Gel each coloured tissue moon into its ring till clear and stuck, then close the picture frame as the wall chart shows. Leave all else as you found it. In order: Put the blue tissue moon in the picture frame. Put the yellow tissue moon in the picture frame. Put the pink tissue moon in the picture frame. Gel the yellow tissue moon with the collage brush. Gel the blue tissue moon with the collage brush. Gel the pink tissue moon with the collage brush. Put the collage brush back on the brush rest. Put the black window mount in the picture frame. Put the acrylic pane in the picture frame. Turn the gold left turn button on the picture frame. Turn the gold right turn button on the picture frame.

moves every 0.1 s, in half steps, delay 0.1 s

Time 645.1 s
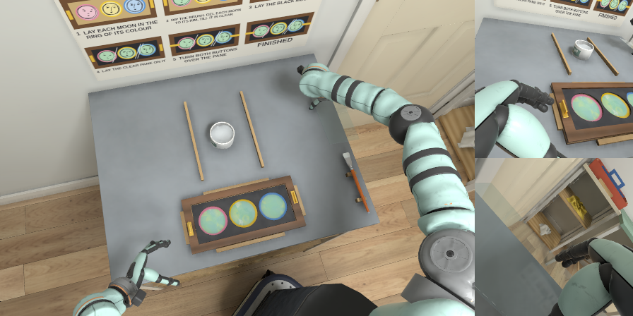C568 R586740390502600496597499525081t513481599i517592603m503594603e602662332 L471713266581559510531473409081t513510603i518411604m503411606e463689170

hold
hold
hold
hold
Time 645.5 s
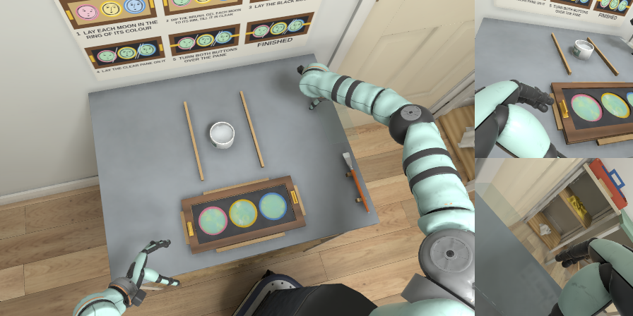C568 R586740390502600496597499525081t513481599i517592603m503594603e602662332 L471713266581559510531473409081t513510603i518411604m503411606e463689170

hold
Ri500499500m500501499
Rt500497499i500504498m500505497
Rt503494497i500510493m500509494
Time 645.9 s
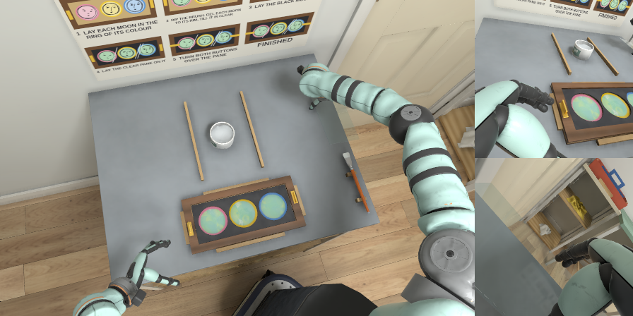C568 R586740390502600496597499525081t513481598i517593602m503595602e602662332 L471713266581559510531473409081t513510603i518411604m503411606e463689170

Rt501493496i500512492m500510493
Rt499495496i500510492
Rt497497497
Rt499499498i500502498
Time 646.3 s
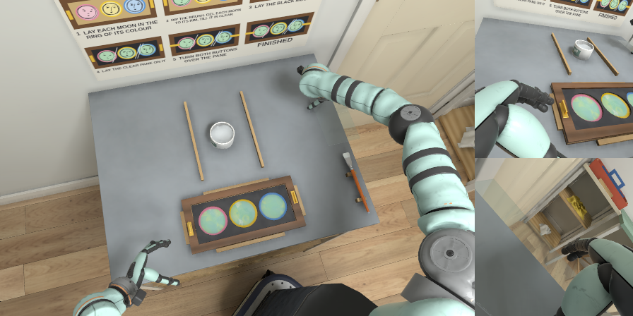C568 R586740390502600496597499525081t513473594i517605594m503605595e602662332 L471713267581559510531473409081t513510603i518411604m503411606e463689170

Ri500500501
Ri500499501
R501494497
R501490497
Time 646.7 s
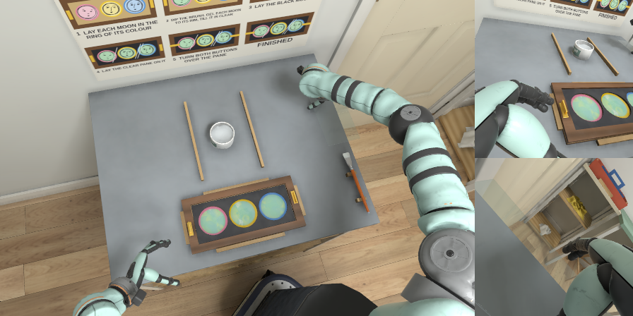C568 R586740390502600496597499525081t513473593i517605594m503605595e602662332 L471713267580559510531473409081t513510603i518411604m503411606e463689170

R501484497
R501478497
R501472497
R501470497
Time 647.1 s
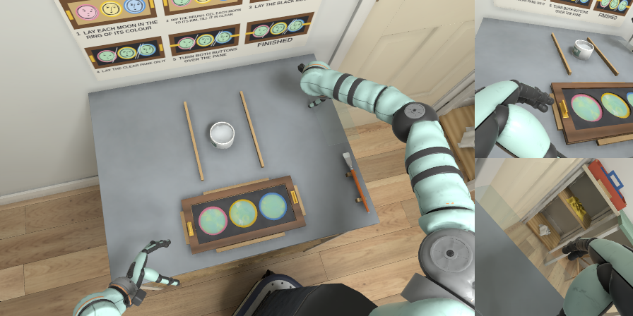C568 R586737390502600496597499525081t513473593i517605594m503605595e603660332 L471713267581559510531473409081t513510603i518411604m503411606e463689170

R500472496
R500476496
R501486497
hold
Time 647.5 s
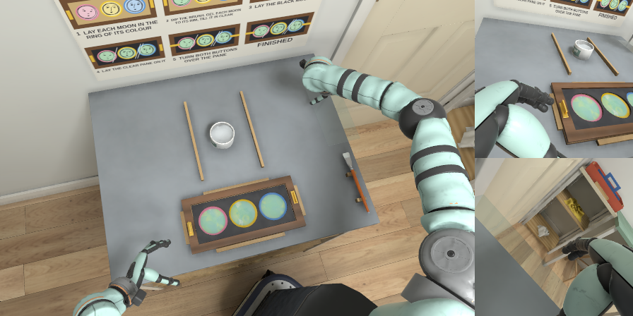C568 R586732390502600496597499525081t513473593i517605594m503605595e606657333 L471713266581559510531473409081t513510603i518411604m503411606e463689170

hold
hold
hold
hold
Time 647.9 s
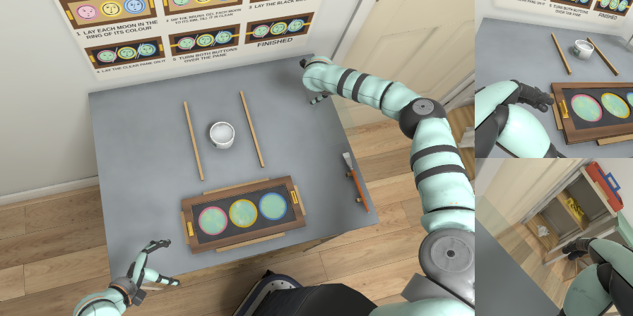C568 R586732390502600496597499525081t513473593i517605594m503605595e606657333 L471713267581559510531473409081t513510603i518411604m503411606e463689170

hold
hold
hold
hold
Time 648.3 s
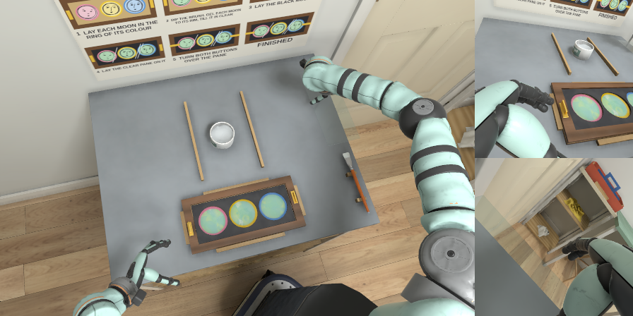C568 R586732390502600496597499525081t513473593i517605594m503605595e605657333 L471713267580559510531473409081t513510603i518411604m503411606e463689170

hold
hold
hold
hold
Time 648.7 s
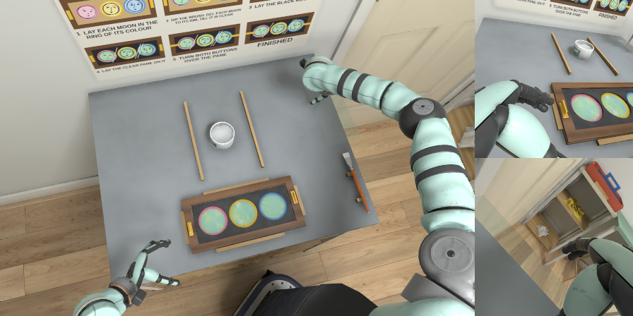C568 R586732390502600496597499525081t513473593i517605594m503605595e605657333 L471713267580559510531473409081t513510603i518411604m503411606e463689170

hold
hold
hold
hold
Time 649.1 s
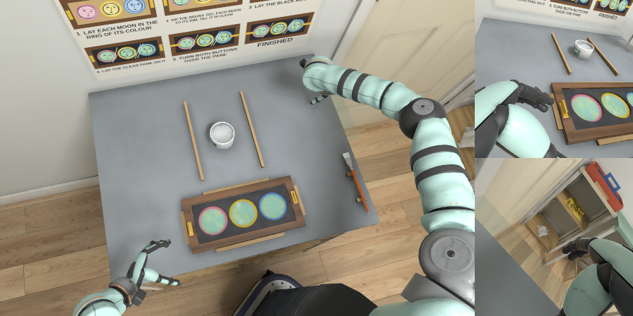C568 R586732390502600496597499525081t513473593i517605594m503605595e605657333 L471713267580559510531473409081t513510603i518411604m503411606e463689170

hold
hold
hold
hold
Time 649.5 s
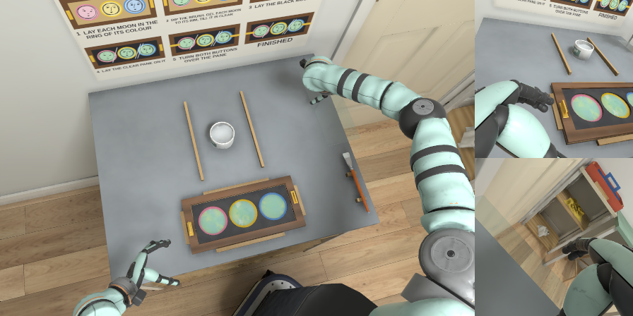C568 R586732390502600496597499525081t513473593i517605594m503605595e605657333 L471713267580559510531473409081t513510603i518411604m503411606e463689170

hold
hold
hold
hold
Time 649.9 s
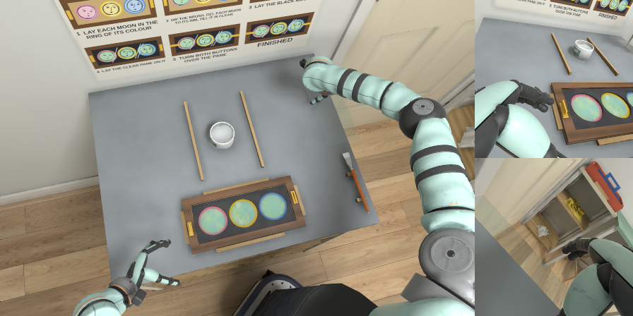C568 R586732390502600496597499525081t513473593i517605594m503605595e605657333 L471713267580559510531473409081t513510603i518411604m503411606e463689170

hold
hold
hold
hold
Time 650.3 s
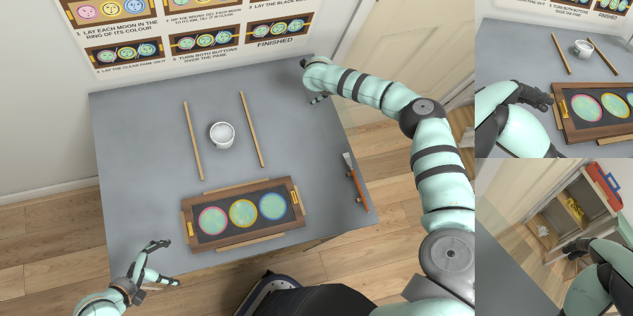C568 R586732390502600496597499525081t513473593i517605594m503605595e605657333 L471713267580559510531473409081t513510603i518411604m503411606e463689170

hold
hold
hold
hold
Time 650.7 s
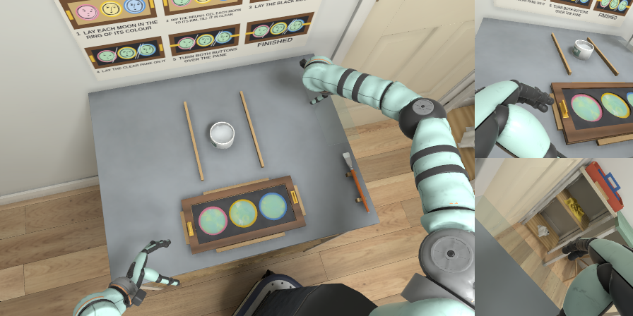C568 R586732390502600496597499525081t513473593i517605594m503605595e605657333 L471713267580559510531473409081t513510603i518411604m503411606e463689170

hold
hold
hold
hold
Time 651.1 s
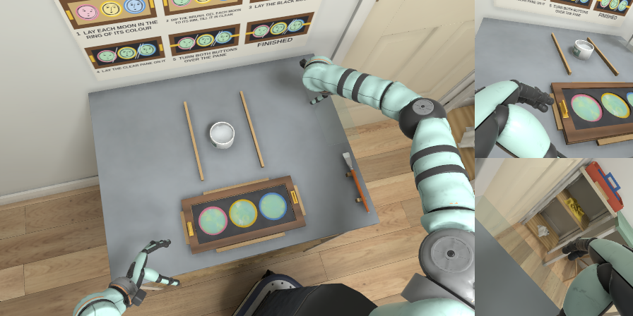C568 R586732390502600496597499525081t513473593i517605594m503605595e605657333 L471713267580559510531473409081t513510603i518411604m503411606e463689170

hold
hold
hold
R499496498e500520496
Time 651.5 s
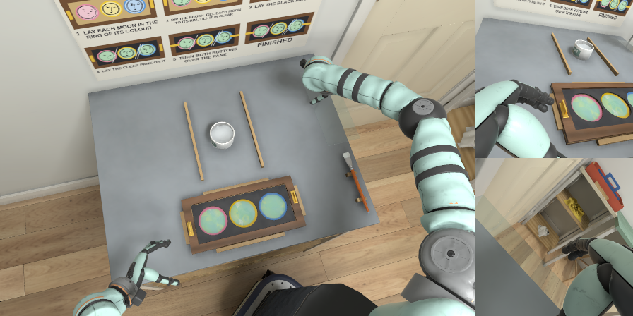C568 R586732390502600496597499525081t513473593i517605594m503605595e605657333 L471713267580559510531473409081t513510603i518411604m503411606e463689170

Re508538489
Re508544489
Re505546487
Re501548484
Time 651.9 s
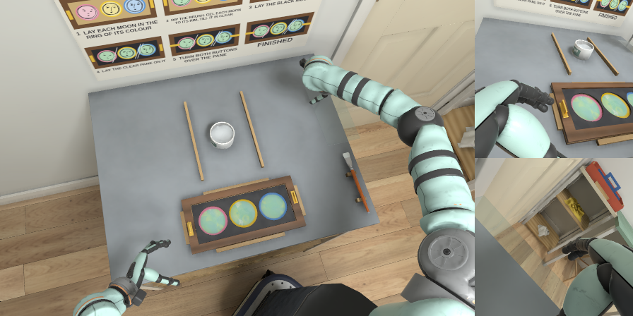C568 R586732390502600496597499525081t513473593i517605594m503605595e607663331 L471713266581559510531473409081t513510603i518411604m503411606e463689170

Re496548484
Re493550481
Re488550481
Re483548479
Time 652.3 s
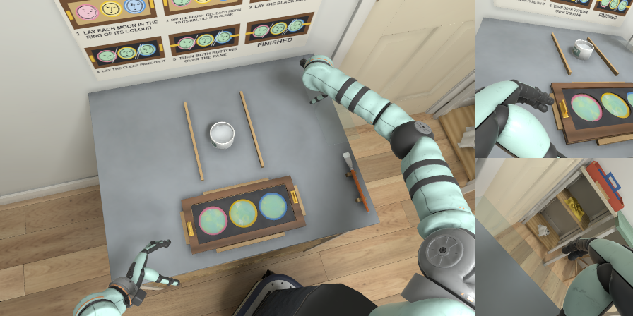C568 R586732390502600496597499525081t513473593i517605594m503605595e607676327 L471713267580559510531473409081t513510603i518411604m503411606e463689170

Re476546478
R500496496t500500501e471542478
Re469538478
Re463534480
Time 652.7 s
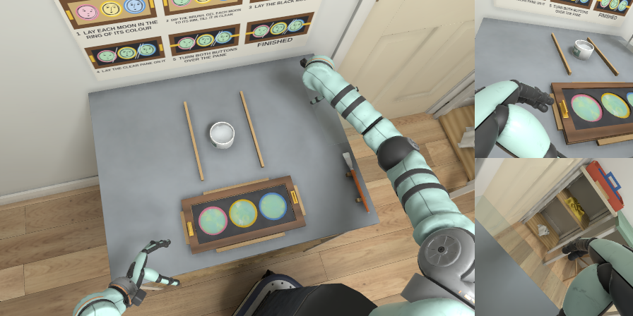C568 R586732390502600496597499525081t513473594i517605594m503605595e604683323 L471713267580559510531473409081t513510603i518411604m503411606e463689170

Re462528481
Re460524482
R499496498e458520483
R501496497503500501500t500503502i500497503m500497503e465516484
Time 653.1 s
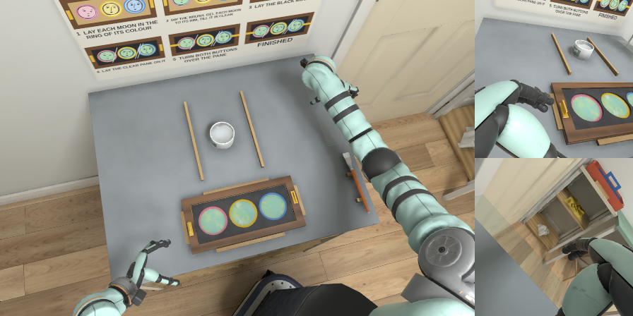C568 R586732390502600496597499525081t513473594i517605594m503605595e596690318 L471713267580559510531473409081t513510603i518411604m503411606e463689170

R505496497506504508500t500508505i500492506m500491506e487514487
R509494500511506517500t500512507i500487508m500488508
R513494500513508522500i500486508m500487507
R517494498515510526500t500506503i500487506m500488505
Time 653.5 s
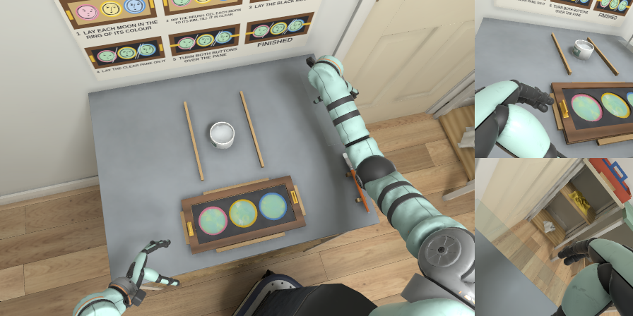C568 R587732390492600501597507522081t513482599i517595601m503596602e594694315 L471713266581558510531473409081t513510603i518411604m503411606e463689170

R517494498515512526500t500504502i500487503m500488502
R516494501516512528500t500505502i500489501m500489500
R518494500516510528500t500507503i500490500m500488500
R517494498514510529500t500511502i500489500m500487500
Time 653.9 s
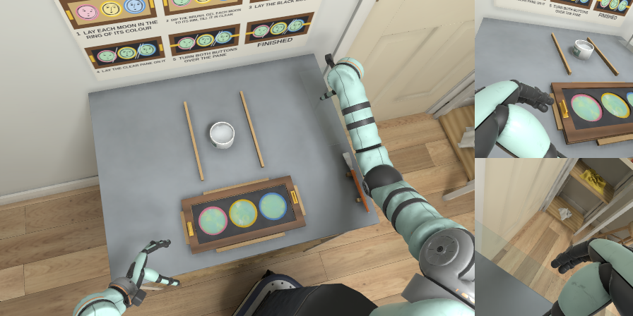C568 R590731391472595514595526515078t513489603i517579605m503581605e600699311 L471713266581559510531473409081t513510603i518411604m503411606e463689170

R517496498513512527500t500510501i500488500m500488500
R518496500515512526500t500509500i500495500m500495500
R518494500516510528500t500511500i501496500m500495500
R515496499516510528500t500513500i501497500
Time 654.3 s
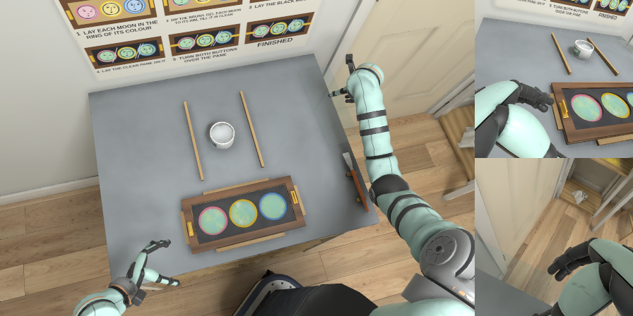C568 R594730392453583529588546511053t513502604i517568605m504568605e606704305 L471713266581559510531473409081t513510603i518411604m503411606e463689170

R515496499516512528500t500502500i500498500m500499500
R518496500516512528500t500506500i500494499m500497500
R515496499514510529500t500502500i500499500m500499500
R517496498513510527500t500505500
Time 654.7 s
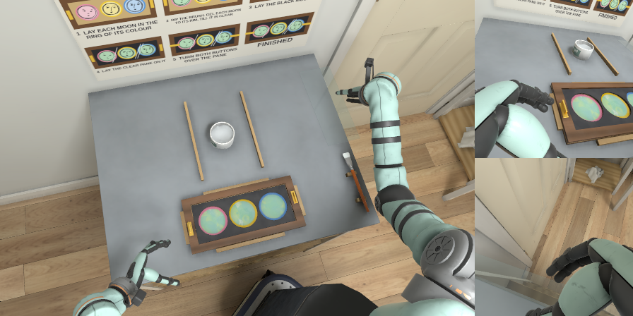C568 R597730393441569542579561510042t513509605i518563605m504565605e609706301 L471713266581559510531473409081t513510603i518411604m503411606e463689170

R517496498515512526500t500505500i500499500m500498500
R515498499516512528500t501512499i500493499m500496500
R516498501516510528500t500502500i500499500m500499500
R513504500515510526500t500498500i500504500m500502500
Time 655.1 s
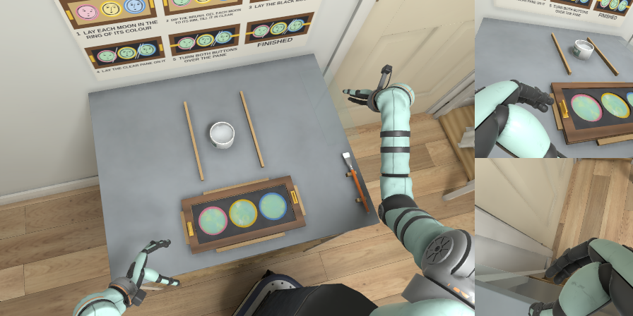C568 R600729394431547555563577513030t513518604i518560605m504562605e612710294 L471713266581559510531473409081t513510603i518411604m503411606e463689170

R510522497512508519500
R505538497508506512500
R501538497
R499528498501500502500
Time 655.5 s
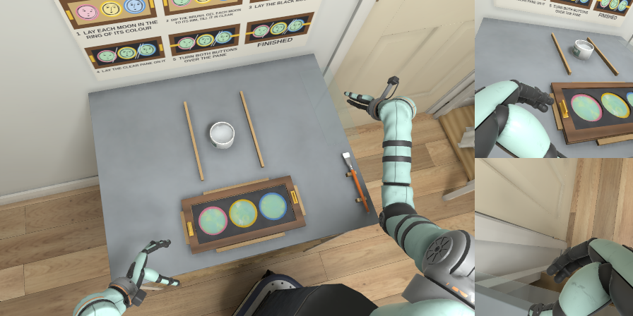C568 R601736394430537561555582515039t513514604i518565605m504565605e613712290 L471713266580559510531473409081t513510603i518411604m503411606e463689170

R499514498
hold
hold
hold
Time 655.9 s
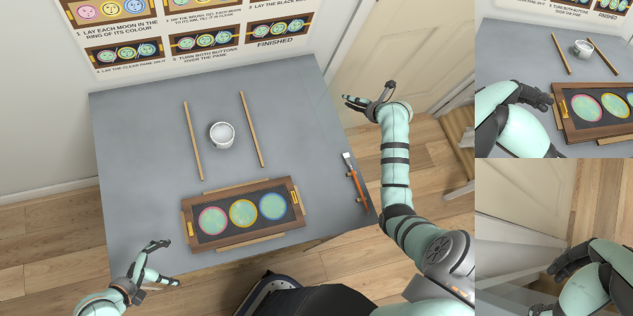C568 R601739394429536561555582515039t513514604i518565605m504565605e613712290 L471713267580559510531473409081t513510603i518411604m503411606e463689170

R501496497
hold
hold
hold
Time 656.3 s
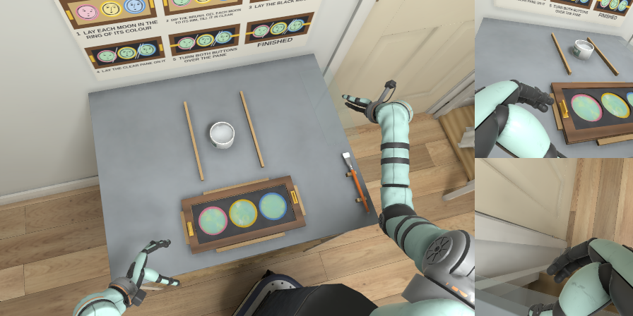C568 R601739394429537561555582515039t513514604i518565605m504565605e613712290 L471713266581559510531473409081t513510603i518411604m503411606e463689170

hold
hold
hold
hold
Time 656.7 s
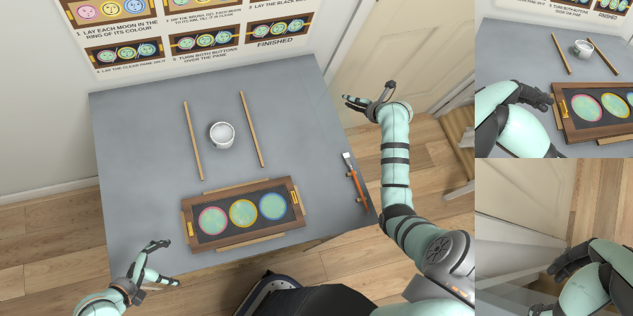C568 R601739394429537561555582515039t513514604i518565605m504565605e613712290 L471713266581559510531473409081t513510603i518411604m503411606e463689170

hold
hold
hold
hold
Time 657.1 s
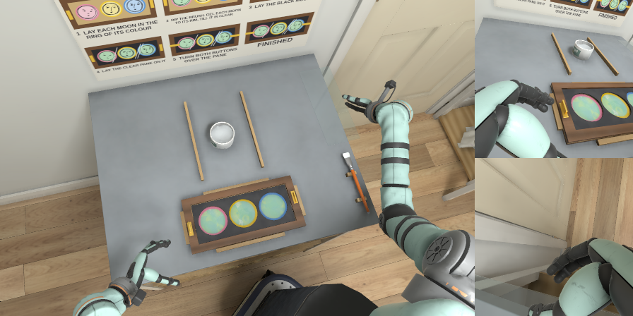C568 R601739394429537561555582515039t513514604i518565605m504565605e613712290 L471713266581559510531473409081t513510603i518411604m503411606e463689170

hold
hold
hold
hold
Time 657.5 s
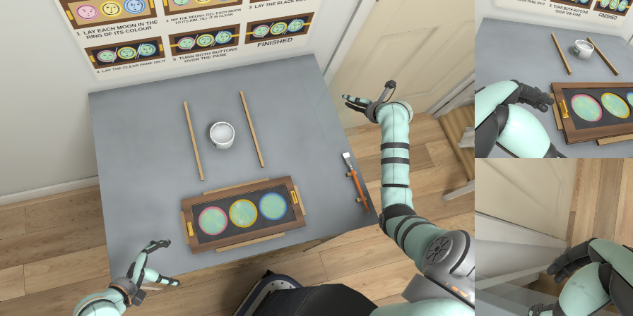C568 R601739394429537561555582515039t513514604i518565605m504565605e613712290 L471713266581559510531473409081t513510603i518411604m503411606e463689170

hold
hold
hold
hold
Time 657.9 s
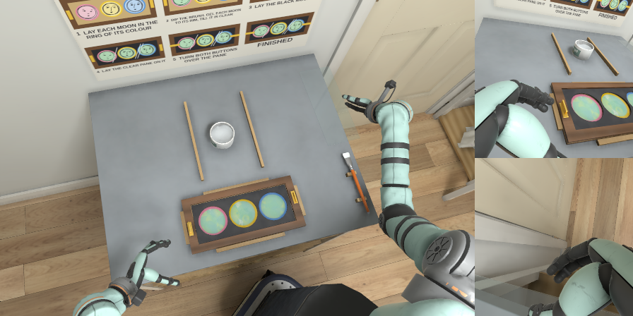C568 R601739394429537561555582515039t513514604i518565605m504565605e613712290 L471713266581559510531473409081t513510603i518411604m503411606e463689170

hold
hold
hold
hold
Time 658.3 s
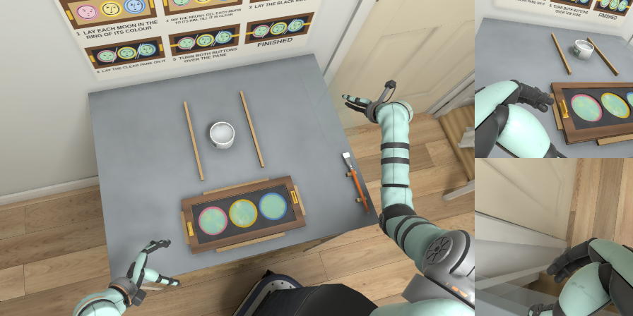C568 R601739394429537561555582515039t513514604i518565605m504565605e613712290 L471713266581559510531473409081t513510603i518411604m503411606e463689170

hold
hold
hold
hold
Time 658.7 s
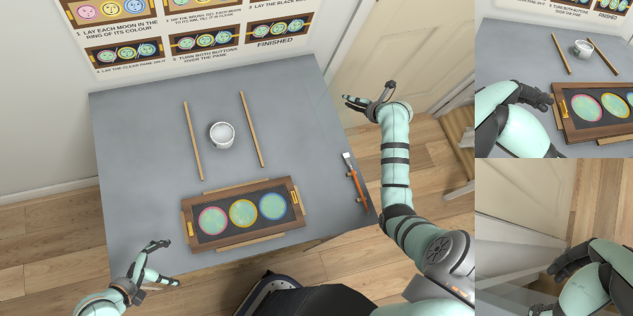C568 R601739394429537561555582515039t513514604i518565605m504565605e613712290 L471713266581559510531473409081t513510603i518411604m503411606e463689170

hold
hold
hold
hold
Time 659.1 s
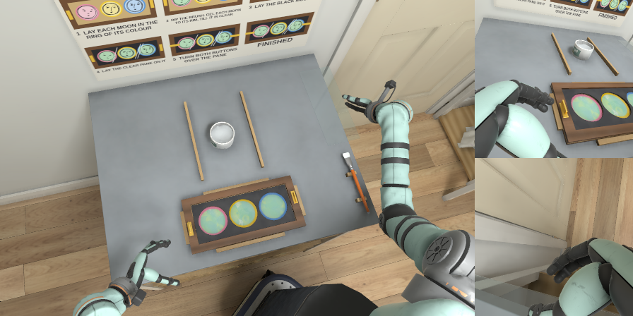C568 R601739394429537561555582515039t513514604i518565605m504565605e613712290 L471713266581559510531473409081t513510603i518411604m503411606e463689170

hold
hold
hold
hold
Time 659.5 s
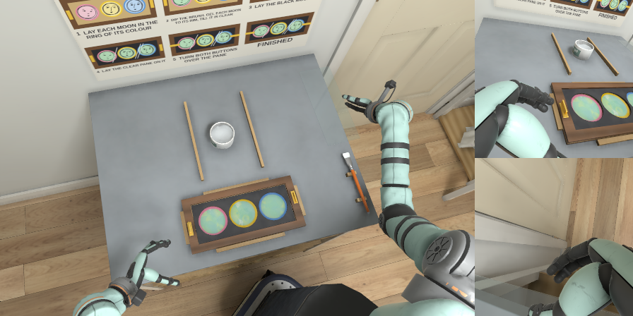C568 R601739394429537561555582515039t513514604i518565605m504565605e613712290 L471713266581559510531473409081t513510603i518411604m503411606e463689170

hold
hold
hold
hold
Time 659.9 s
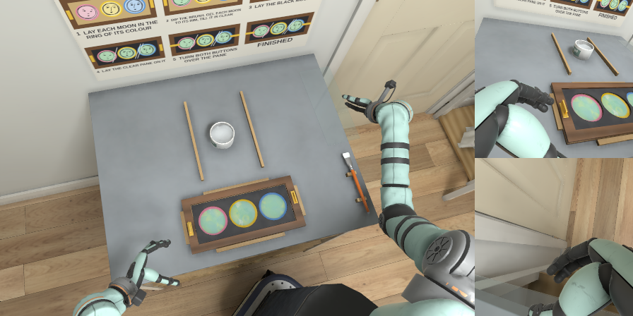C568 R601739394429537561555582515039t513514604i518565605m504565605e613712290 L471713266581559510531473409081t513510603i518411604m503411606e463689170

hold
hold
hold
hold
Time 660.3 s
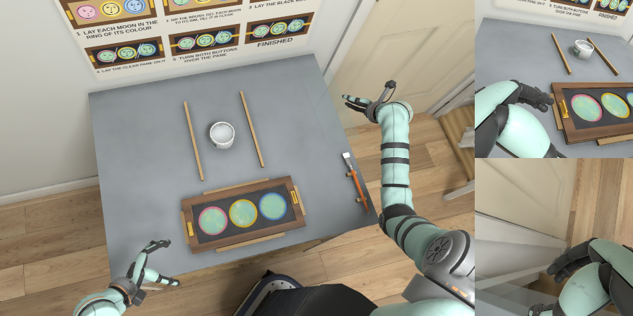C568 R601739394429537561555582515039t513514604i518565605m504565605e613712290 L471713266581559510531473409081t513510603i518411604m503411606e463689170

hold
R490502494
R480508492
R477504494
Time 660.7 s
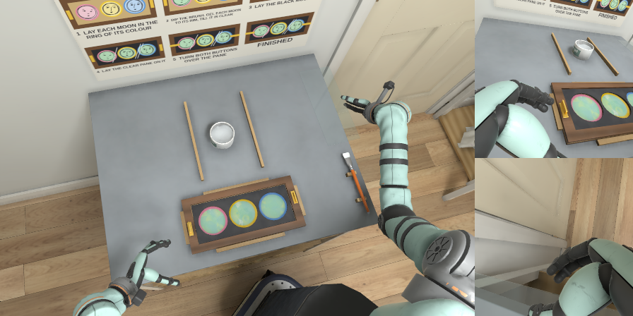C568 R600740393429537561555582515039t513514604i518565605m504565605e612713289 L471713266580559510531473409081t513510603i518411604m503411606e463689170

R479500493
R488498495500500500500
hold
hold
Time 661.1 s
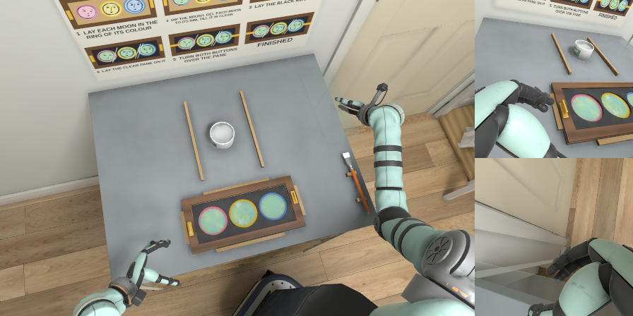C568 R596740393429537560555582515039t513514604i518565605m504565605e610713288 L471713266581559510531473409081t513510603i518411604m503411606e463689170

hold
hold
hold
hold
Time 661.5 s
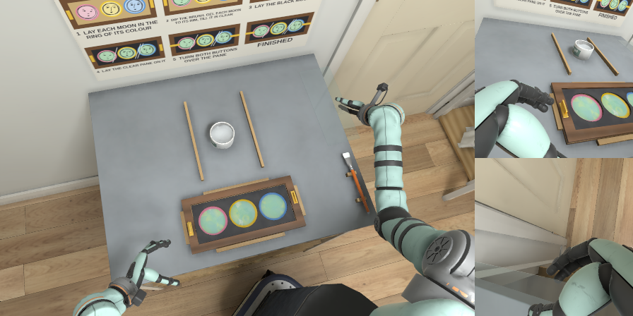C568 R596740393429537560555582515039t513514604i518565605m504565605e610713288 L471713266581559510531473409081t513510603i518411604m503411606e463689170

hold
hold
hold
Rt500503500i500498500m500498500
